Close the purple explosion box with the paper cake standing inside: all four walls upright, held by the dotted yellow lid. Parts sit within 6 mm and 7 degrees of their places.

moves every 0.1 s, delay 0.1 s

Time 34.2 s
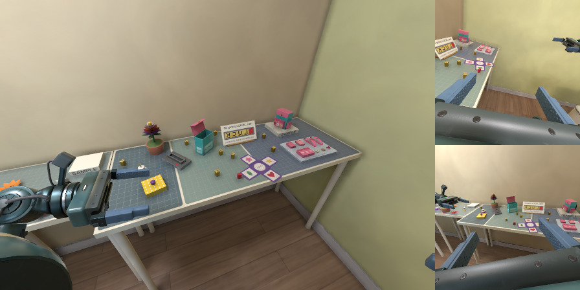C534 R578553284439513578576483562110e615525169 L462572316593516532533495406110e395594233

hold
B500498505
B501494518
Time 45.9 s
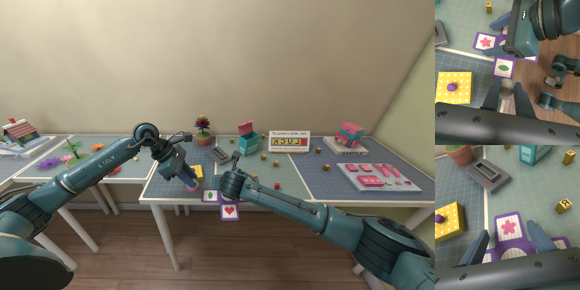C534 R510616365499569572600500502070e575574286 L483600348554584499498500400025e400575300

R500511500
R500510500
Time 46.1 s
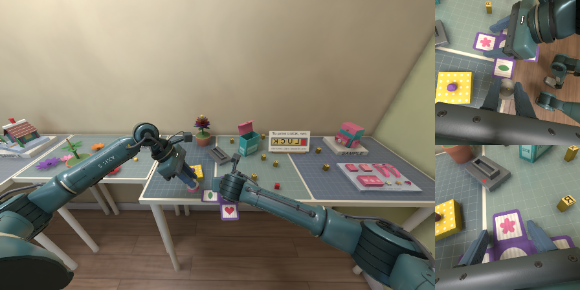C534 R510618365499569573600500502070e574575286 L483600348554584499498500400025e400575300

R500509500
hold
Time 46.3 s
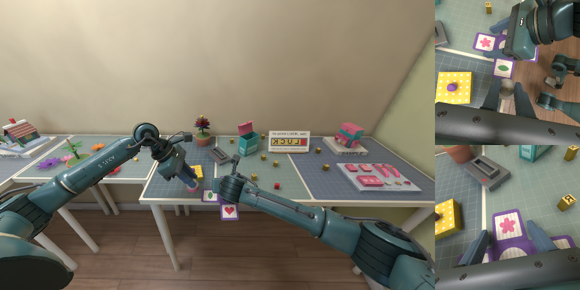C534 R510618366499568573600500502070e574576286 L483600348554584499498500400025e400575301

R500509500498500501500
hold
R500509500498500501487
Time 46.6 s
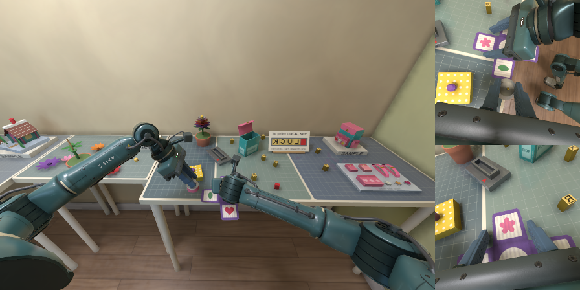C534 R510618366499568573600500502070e574576286 L483600348554584499498500400025e400575301

hold
hold
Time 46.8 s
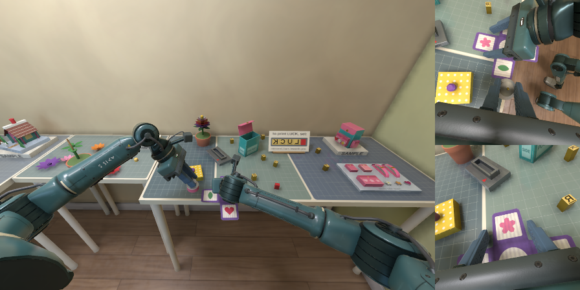C534 R510618366499568573600500502067e574576286 L483600348554584499498500400025e400575301

hold
hold
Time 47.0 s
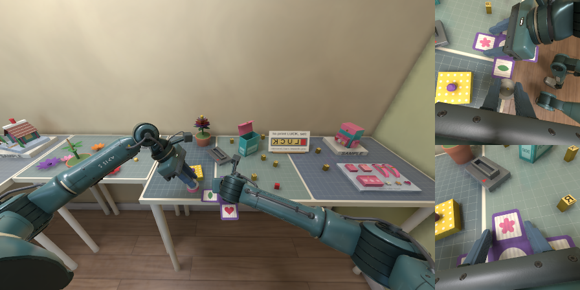C534 R510618366499568573600500502061e574576286 L483600348554584499498500400025e400575300

hold
R500508496498500501495
R500506493499501500500
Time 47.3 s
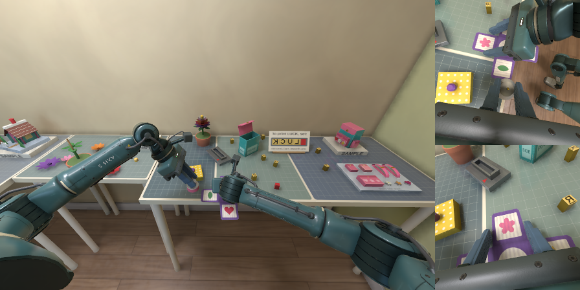C534 R510618366499568574600500502061e574576286 L483600348554584499498500400025e400575300

R501504490499502500500
R502502491499502500500
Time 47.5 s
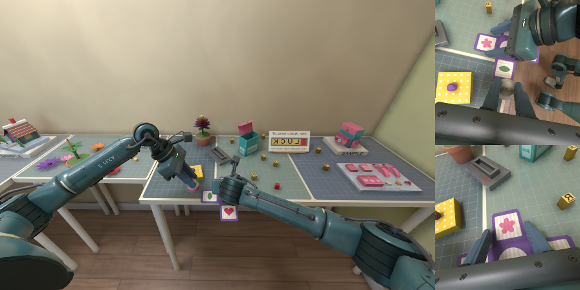C534 R510618364499567574600500502060e574576286 L483600348554584499498500400025e400575300

hold
R501502498
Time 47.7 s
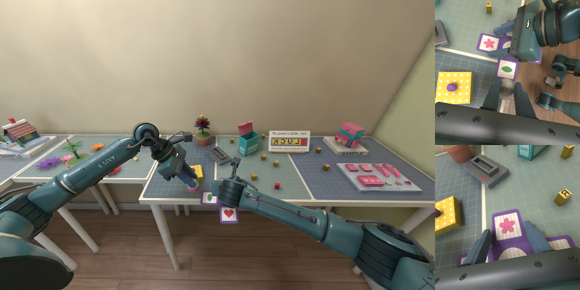C534 R510618363500568574600500501060e575577285 L483600348554584499498500400025e400575300

hold
hold
R500499500499500500510
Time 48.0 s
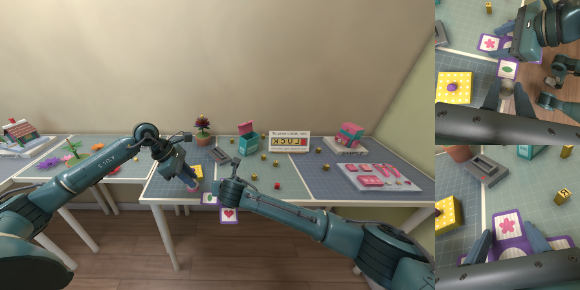C534 R510618362500568574600500500060e575577285 L483600348554584499498500400025e400575300

R500496500498500501500
R499491495
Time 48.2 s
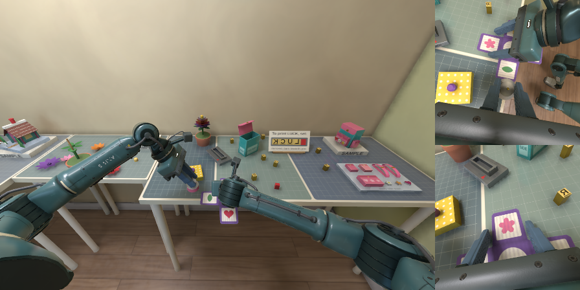C534 R510618362500568573600500501069e575577285 L483600348554584499498500400025e400575300

R500490487
R500493473
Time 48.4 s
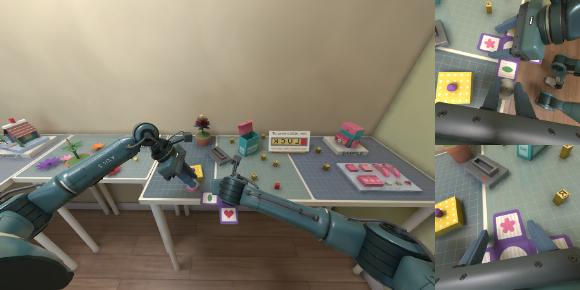C534 R510616361499569572600501501070e576576285 L483600348554584499498500400025e400575300

R500498462 L501500500
R500500457 L510502500
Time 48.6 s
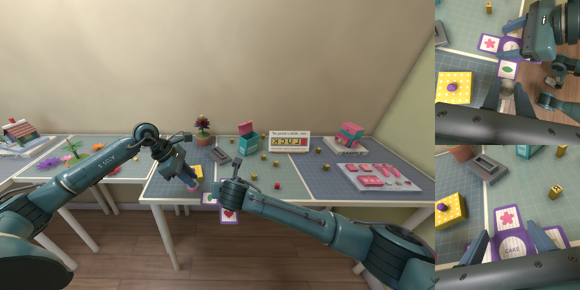C534 R510615355499569572600501501070e578576284 L483600348554584499498500400025e400575300

R500501460 L521504500
R500505469 L532506499
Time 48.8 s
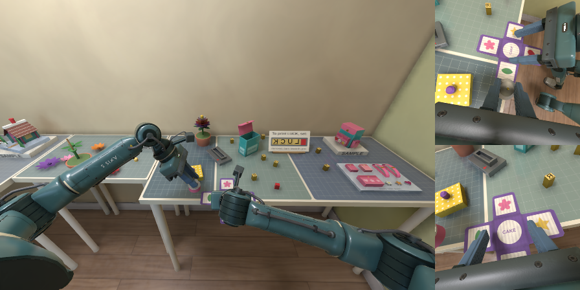C534 R510614346499569573600501501070e581578282 L486601348554584499498500400025e401576301

R500509480 L538508499
R500507491 L541508500
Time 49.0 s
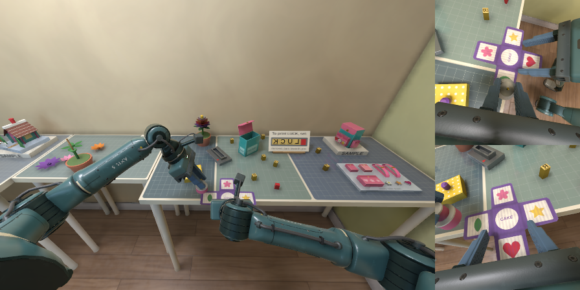C534 R510616340499569572600501501070e583580281 L493602347554584499498500400025e405577303

L540508500
L533506499
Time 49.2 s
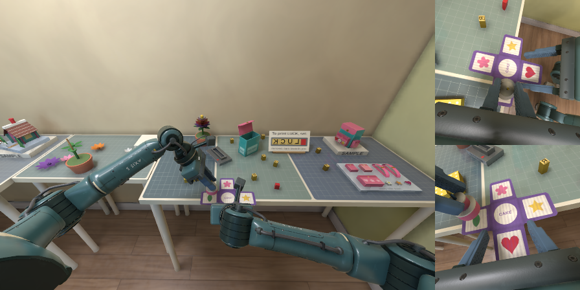C534 R510617338499569572600501500070e583581280 L501603347554584499498500400025e411580306

L524505499
L513503500
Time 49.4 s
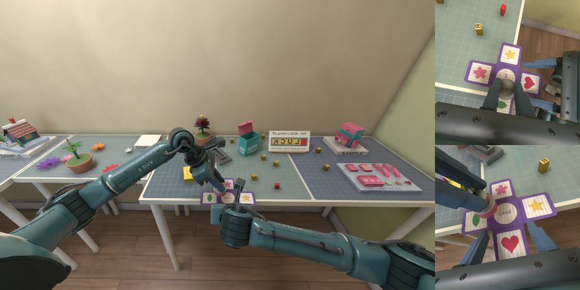C534 R510617338499569572600501500070e583581280 L508605347554584499498500400025e417581309

hold
hold
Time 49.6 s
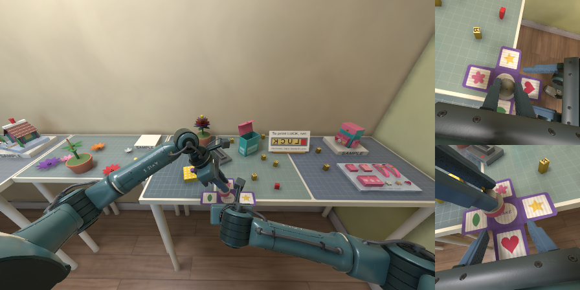C534 R510617338499569572600501500070e583581280 L510605347555584499498500400025e419582309

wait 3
L499499499
hold
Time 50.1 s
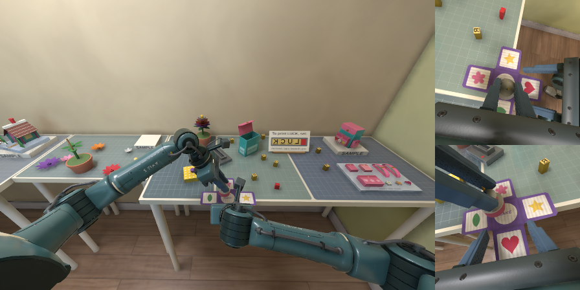C534 R510617338499569572600501500070e583581280 L510605347555584499498500400025e419582309

hold
hold
R500501500500500500540 L505508500
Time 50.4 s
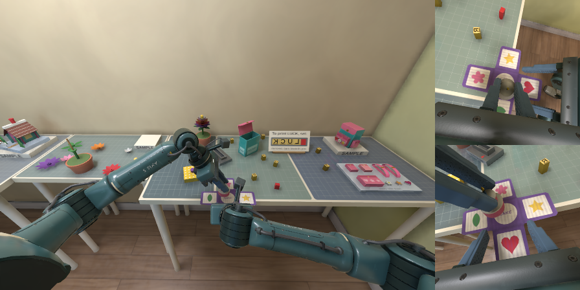C534 R510617338499569572600501500070e583581280 L510605347555584499498500400025e419582309

R500501499501500499500 L509516500
R500503498507500499500 L510519500
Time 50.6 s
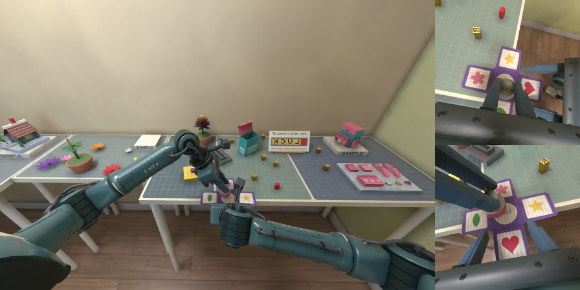C534 R510617338499569572600501500076e583581280 L511607347555584499498500400025e420582309

R500504496514500499500 L508516501
R500508496517500500500 L504512501
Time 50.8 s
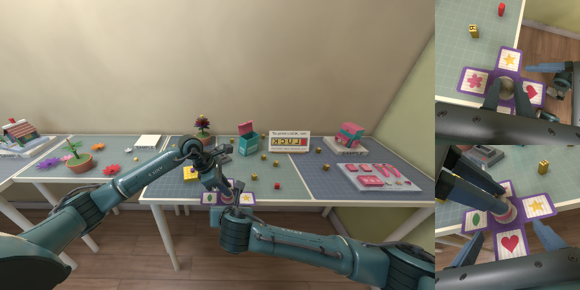C534 R510618338500564577600500500094e583582279 L513611347555584499498500400025e421584309

R500511496518500500500 L502510500
R500514496518500500500 L500506500
